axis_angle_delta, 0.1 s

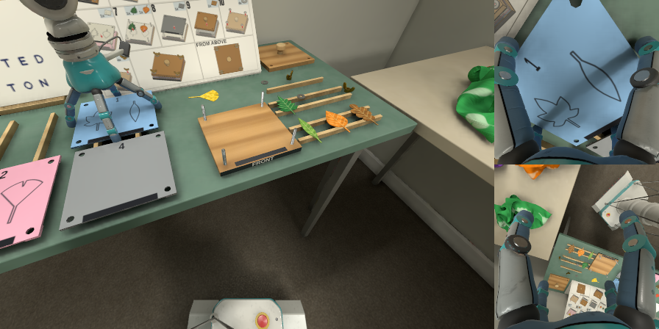R 322 -401 1243, 0 0 -100, 0 100 0, 126, tips 0 -73 123, 72 0 123, 0 72 123, -72 0 123. L 512 282 810, 0 0 -100, 38 -93 0, 126, tips 0 86 115, 85 0 115, 0 -86 115, -86 0 115. Base. Head 0 50. Camera 153 0 1074, 64 0 -77, 0 -100 0

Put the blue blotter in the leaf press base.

right position: 0.0 0.0 0.0; ring: 0.0 0.0 0.0
left position: 0.0 0.1 -0.5; rotation: -0.33 0.92 0.21 0.1; thumb: 0.0 0.0 0.0; index: 0.1 0.0 -0.1; middle: 0.0 0.0 0.0; ring: 0.0 0.0 0.0
base: 0.0 0.0 0.0
head: -0.2 0.0
